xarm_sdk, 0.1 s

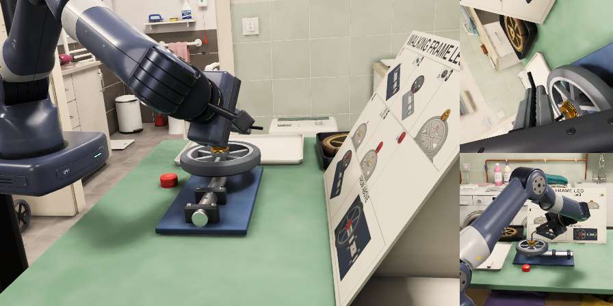R 636 -110 978, 20 85 -49, -13 -47 -87, 4. Base. Camera 869 -825 1170, -33 89 -30, 94 32 -7
arm.set_servo_cartesian([635.9, -110.0, 977.9, -119.4, 0.6, -13.8])
arm.set_gripper_position(33)
base.move(0.0, 0.0, 0.0)

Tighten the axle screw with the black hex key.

arm.set_servo_cartesian([633.5, -115.4, 977.2, -120.0, 0.2, -19.3])
arm.set_gripper_position(0)
